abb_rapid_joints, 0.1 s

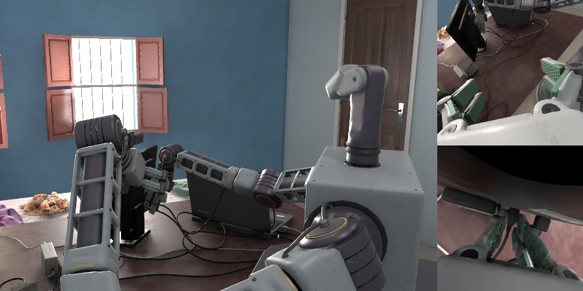R joints 60 39 -28 52 -133 80 169, 781 -538 114, 40 -2 -92, 7 -100 5, 19. L joints 65 44 -37 116 -78 83 -13, 494 56 375, 10 -73 -67, -98 -17 4, 112. Torso joints 249. Camera 20 887 668, 32 -93 -19, -95 -33 1
T_ROB_R: MoveAbsJ [59.6,39.5,-28.5,51.8,-133.2,80.0,169.4], vmax, fine, tool0;
T_ROB_R: g_MoveTo 19.2;
T_ROB_L: MoveAbsJ [64.6,43.9,-36.8,115.6,-78.2,83.1,-12.7], vmax, fine, tool0;
T_ROB_L: g_MoveTo 112.0;
Set_torso [249.3];

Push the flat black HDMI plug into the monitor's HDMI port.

T_ROB_R: MoveAbsJ [63.4,37.3,-30.1,46.2,-134.1,81.3,167.8], vmax, fine, tool0;
T_ROB_R: g_MoveTo 11.6;
T_ROB_L: MoveAbsJ [64.7,43.9,-36.8,115.5,-78.2,83.2,-12.7], vmax, fine, tool0;
